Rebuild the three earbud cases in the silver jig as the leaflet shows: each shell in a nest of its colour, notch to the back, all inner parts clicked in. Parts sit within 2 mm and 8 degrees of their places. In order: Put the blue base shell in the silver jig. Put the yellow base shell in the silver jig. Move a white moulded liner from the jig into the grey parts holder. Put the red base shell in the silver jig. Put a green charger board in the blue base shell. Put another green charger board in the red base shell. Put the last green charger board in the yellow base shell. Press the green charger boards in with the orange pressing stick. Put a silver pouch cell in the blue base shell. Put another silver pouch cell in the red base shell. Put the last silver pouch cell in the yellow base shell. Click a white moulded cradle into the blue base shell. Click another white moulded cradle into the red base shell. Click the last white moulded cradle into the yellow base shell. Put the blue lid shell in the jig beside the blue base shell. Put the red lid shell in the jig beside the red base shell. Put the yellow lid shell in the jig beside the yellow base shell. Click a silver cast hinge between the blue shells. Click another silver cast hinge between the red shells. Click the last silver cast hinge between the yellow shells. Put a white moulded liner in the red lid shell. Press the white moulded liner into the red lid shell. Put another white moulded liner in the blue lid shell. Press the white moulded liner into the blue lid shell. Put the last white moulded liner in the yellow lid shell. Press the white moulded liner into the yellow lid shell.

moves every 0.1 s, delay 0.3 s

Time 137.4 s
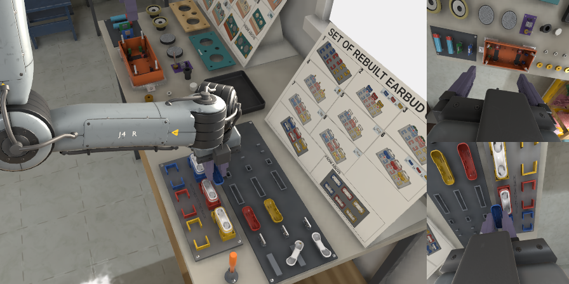C548 R495684387500600500407500464021e426602344 L437655509500600500536500407094e355597471

R478508506
R488512504
R493514502e510498494
R497509500
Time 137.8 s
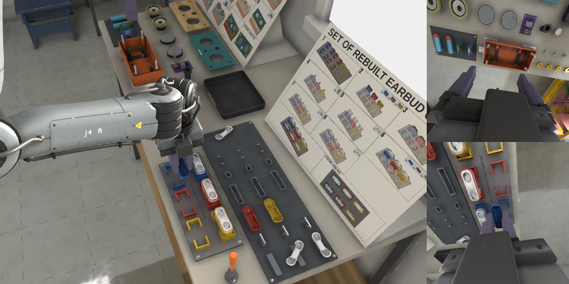C548 R477686392500600500407500464021e420597335 L437655509500600500536500407094e355597471

R500502499500500500500
R500500500
hold
hold
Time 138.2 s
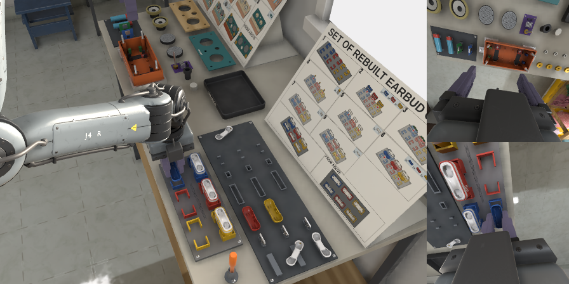C548 R473690393500600500407500464021e423596331 L437655509500600500536500407094e355597471

hold
R501505500
R501509500499500500500
R500508499
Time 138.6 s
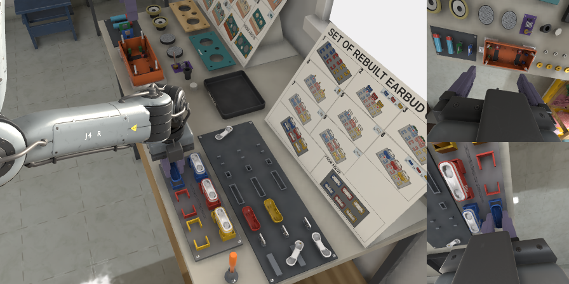C548 R473690393500600500407500464021e422596332 L437655509500600500536500407094e355597471

R499506499500500500510
R499503499500500500508
hold
hold
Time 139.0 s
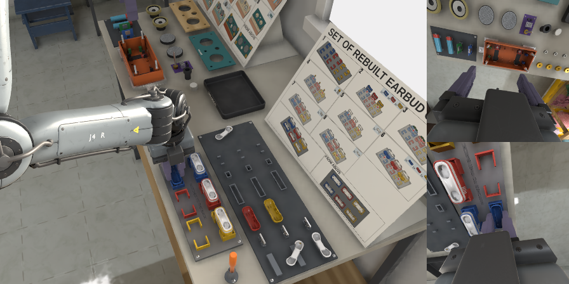C548 R473694392500600499407500464021e424596332 L437655509500600500536500407094e355597471

hold
hold
hold
hold
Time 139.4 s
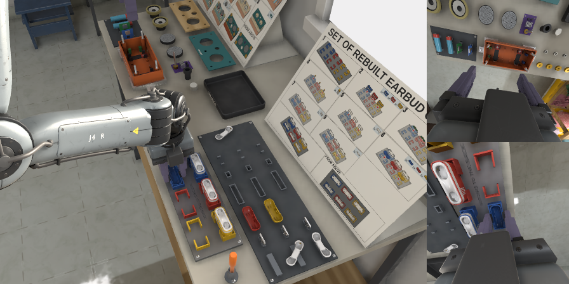C548 R473694392500600499407500464029e424596332 L437655509500600500536500407094e355597471

R504488497
R511477493500500500503
R523478485e491503509
R535485477e499508515
R542492473e507510518
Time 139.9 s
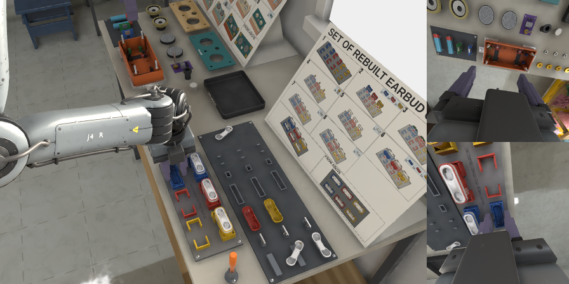C548 R474690391500600499407500464029e423596332 L437655509500600500536500407094e355597471

R543498472e516510516
R542500472e524508512
R543500471501500500500e528506508
R541501472e531504503
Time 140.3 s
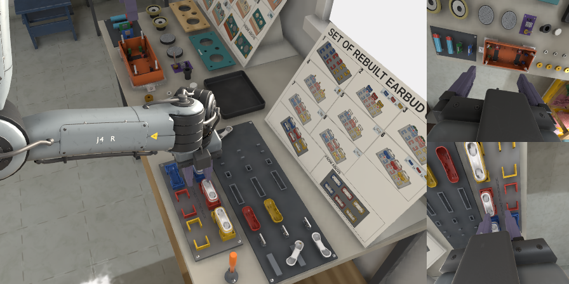C548 R490685381500600499407500464032e422599337 L437655509500600500536500407094e355597471

R537502475e532501500
R529504481
R521508487
R512512492
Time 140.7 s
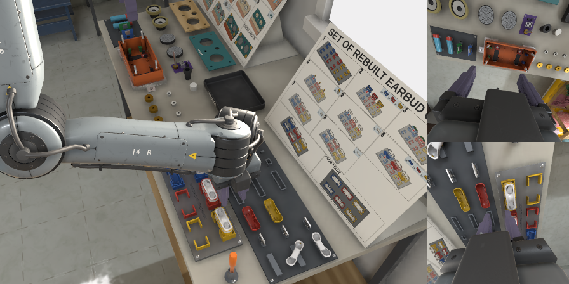C548 R508685369500600500407500464032e434601341 L437655509500600500536500407094e355597471

R506513496
R502508498
R500503499
hold
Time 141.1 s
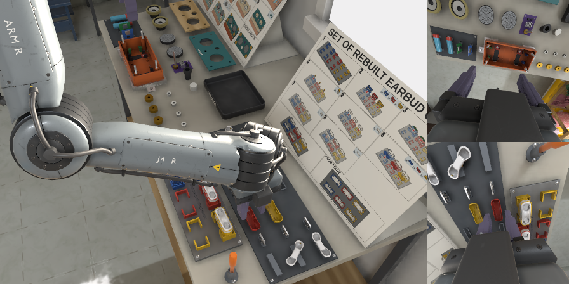C548 R517689364500600500407500464032e443601340 L437655509500600500536500407094e355597471

hold
R500505500
R500510500
R500510500
R500508500
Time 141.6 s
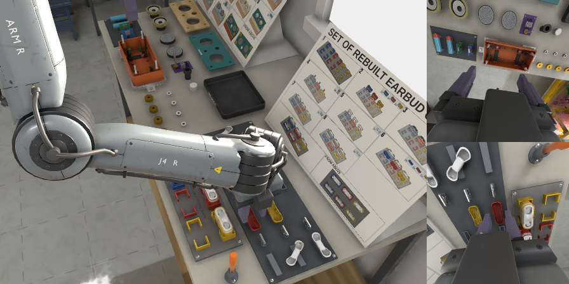C548 R517691363500600500407500464032e444600340 L437655509500600500536500407094e355597471

R500505500
hold
hold
R500499500500500500483
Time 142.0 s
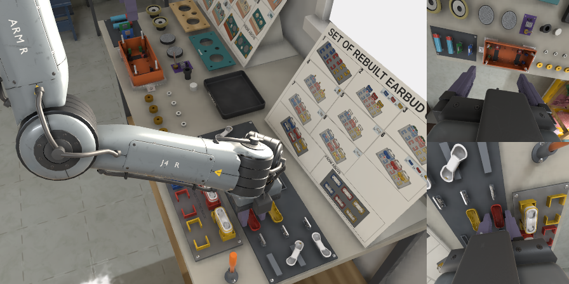C548 R517695363500600500407500464032e445600339 L437655509500600500536500407094e355597471

hold
R500500500
hold
hold
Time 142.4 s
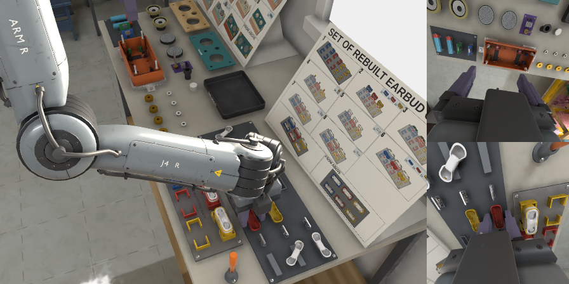C548 R517695363500600500407500464032e446600339 L437655509500600500536500407094e355597471

hold
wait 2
R497488501
R491477503
R476476506
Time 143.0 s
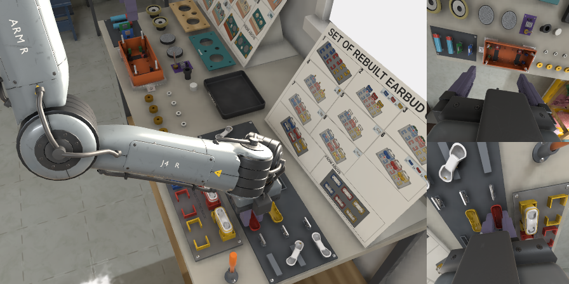C548 R517695363500600500407500464021e446600339 L437655509500600500536500407094e355597471

R463480510e466501500
R455489512e462497496
R453497513e462493492
R453501513e464490489
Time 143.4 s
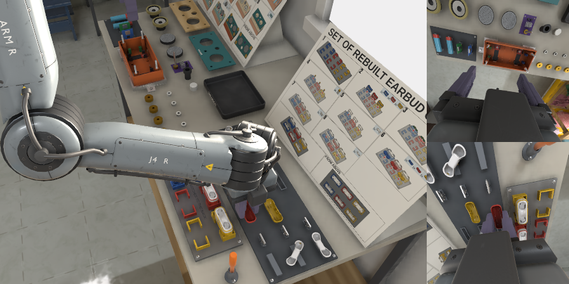C548 R512687365501600500407501464021e439601340 L437655509500600500536500407094e355597471

R458503512e470488486
R468506509e481489486
R478508506e490491488
R487511503e498494491
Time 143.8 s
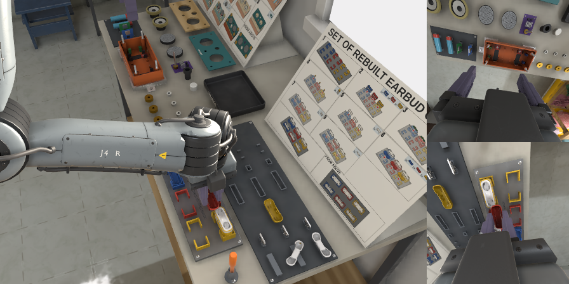C548 R492684370500600500407500464021e422598336 L437655509500600500536500407094e355597471

R493513502
R498509500
hold
R500500500
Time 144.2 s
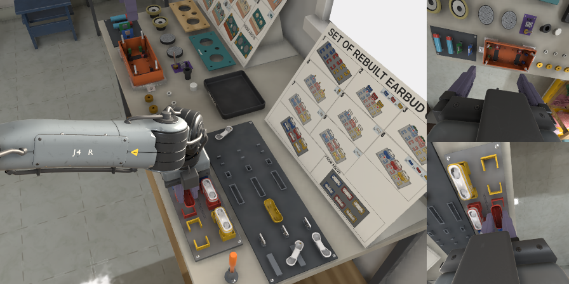C548 R481688373500600500407500464021e417594331 L437655509500600500536500407094e355597471

hold
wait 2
R500505500
R499510500501500501500
R500509500
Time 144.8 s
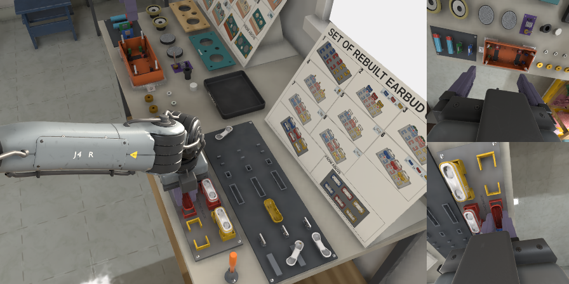C548 R481690373500600500407500464021e417594330 L437655509500600500536500407094e355597471

R500505499500500500510
R500502499500500500508
hold
hold
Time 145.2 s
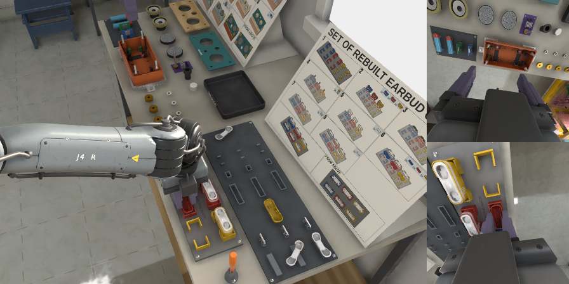C548 R481693373499600501407500464021e419594331 L437655509500600500536500407094e355597471

hold
hold
hold
hold
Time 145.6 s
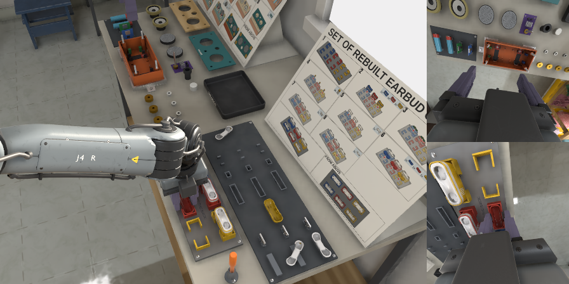C548 R480694373499600501407500464029e419594331 L437655509500600500536500407094e355597471

R505489500
R511478499500500500503
R525479497e507508513
R539485496e523514519
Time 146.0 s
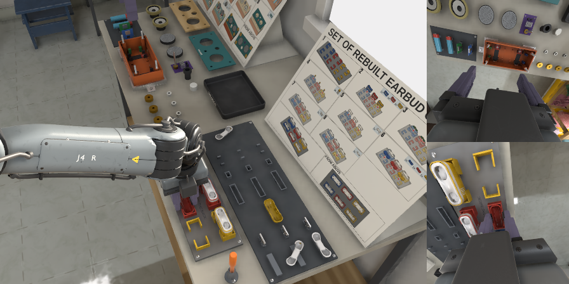C548 R481693373499600501407499464029e419594331 L437655509500600500536500407094e355597471

R548491495
R549497495500500500500
R549500495
R549500495499500500500
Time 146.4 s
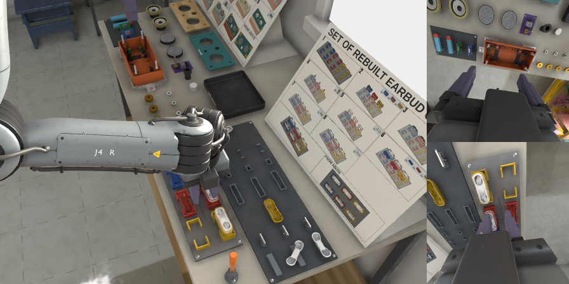C548 R494685372500600501407500464032e422598336 L437655509500600500536500407094e355597471

R547500495
R542502496
R531505497
R521508498e522495497
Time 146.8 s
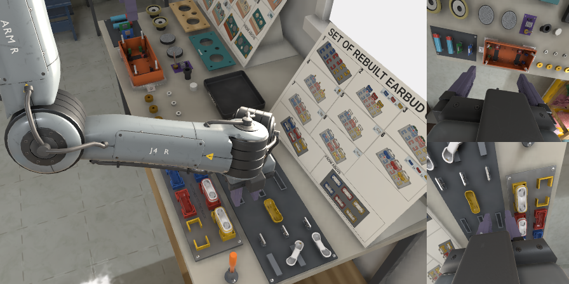C548 R516685370499600500407500464032e440602344 L437655509500600500536500407094e355597471

R512512498
R507513498
R503508500500500499500
R501502500
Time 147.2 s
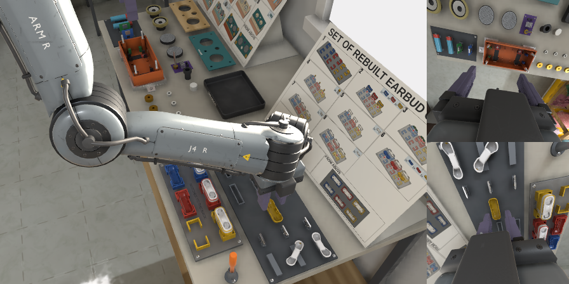C548 R528688369499600500407499464032e454601345 L437655509500600500536500407094e355597471

hold
hold
R500505501
R500510501
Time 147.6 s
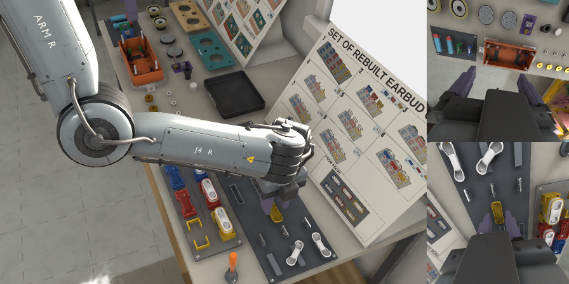C548 R530691368500600500407500464032e457600345 L437655509500600500536500407094e355597471

R500511500
R500508500
R500504500
hold
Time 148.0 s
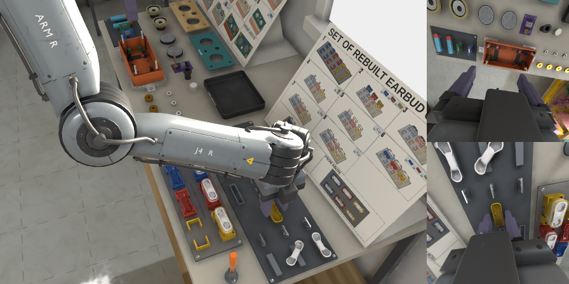C548 R530694369500600500407500464032e457600345 L437655509500600500536500407094e355597471

hold
R500500500500500500484
hold
hold
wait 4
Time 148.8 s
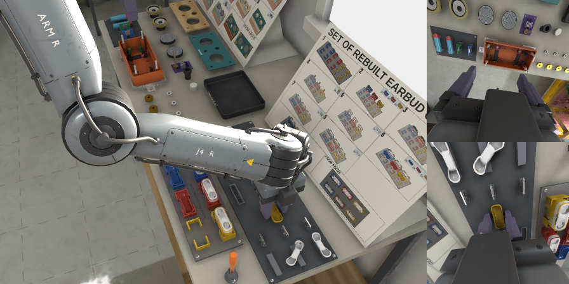C548 R530695369500600500407500464032e458600345 L437655509500600500536500407094e355597471

hold
R499500500500500500494
hold
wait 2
R496487499
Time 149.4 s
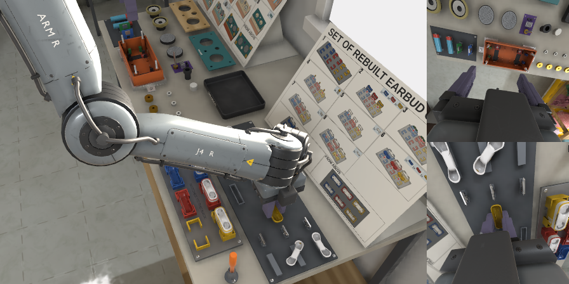C548 R530695369500600500407500464021e458600345 L437655509500600500536500407094e355597471

R489474497
R474475490
R459482486e460502488
R450490483e455498484
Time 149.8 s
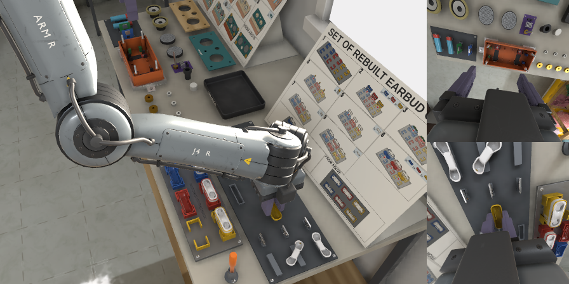C548 R528691368501600500407501464021e456600345 L437655509500600500536500407094e355597471

R448497482e453494482
R449501483e454490481
R452503485e458486481
R462505488
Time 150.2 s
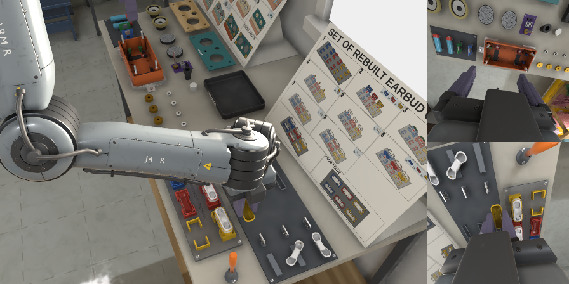C548 R510684362501600500407501464021e439601339 L437655509500600500536500407094e355597470

R474508491
R485512495
R492514497
R496509498
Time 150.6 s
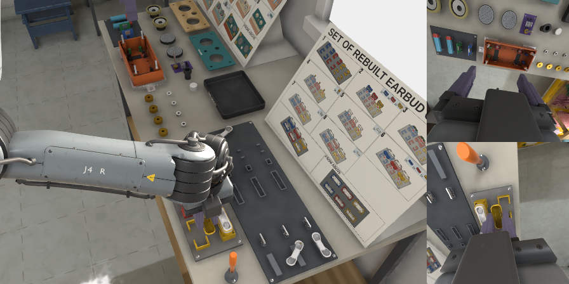C548 R491686356500600500407500464021e421595331 L437655509500600500536500407094e355597470

hold
R500500500
hold
R500501500
